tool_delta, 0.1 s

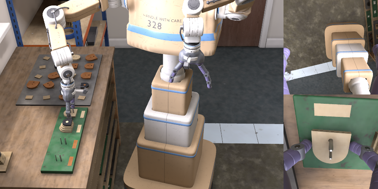R -366 1189 1419, -4 100 0, -4 0 -100, 57, tips 0 -38 146, 0 36 146. L 156 899 1231, 0 100 0, -96 0 29, 126, tips 0 75 146, 0 -74 147. Base. Camera 2022, -2 61 79, 100 3 0

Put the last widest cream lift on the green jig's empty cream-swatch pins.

R500500501500500500509t500496500i500506501 L500500500500500500500 B500500500
